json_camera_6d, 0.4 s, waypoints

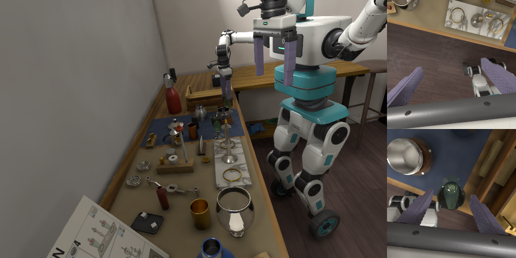R 199 -206 1353, 17 86 47, -21 -44 87, 80. L 241 -161 684, 16 87 47, -32 -41 86, 128. Base. Camera 1430, -16 -87 -47
{"right": {"position": [0.199, -0.206, 1.353], "rotation": [-0.963, 0.246, -0.109, -0.211, -0.439, 0.873], "gripper": 0.080}, "left": {"position": [0.241, -0.161, 0.684], "rotation": [-0.935, 0.288, -0.208, -0.316, -0.408, 0.857], "gripper": 0.128}, "base": [0.000, 0.000, 0.000]}

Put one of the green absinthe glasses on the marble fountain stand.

{"right": {"position": [0.201, -0.196, 1.358], "rotation": [-0.963, 0.245, -0.109, -0.211, -0.439, 0.873], "gripper": 0.072}, "left": {"position": [0.242, -0.161, 0.684], "rotation": [-0.935, 0.287, -0.208, -0.316, -0.408, 0.857], "gripper": 0.128}, "base": [0.000, 0.000, 0.000]}
